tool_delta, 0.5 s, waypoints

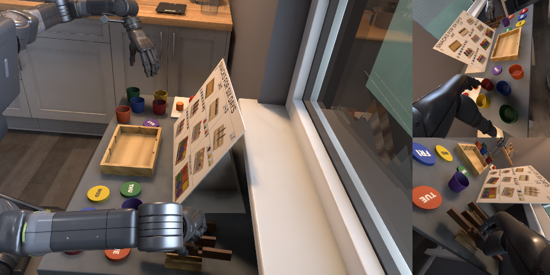R 4 592 438, 26 96 0, 4 -1 100, 3, tips 16 41 124, 21 59 124, 4 58 122, -10 40 66, -21 39 60. L -208 499 1160, 0 100 0, -68 0 73, 96, tips 15 12 123, 21 -106 124, 4 -106 125, -13 -107 122, -28 -104 102. Base. Camera 641, 5 56 82, 100 -8 0

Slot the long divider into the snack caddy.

R530575448505494542497t501512495i500494498m500495497r500500500l500500500 L500500501500500500500 B500499500
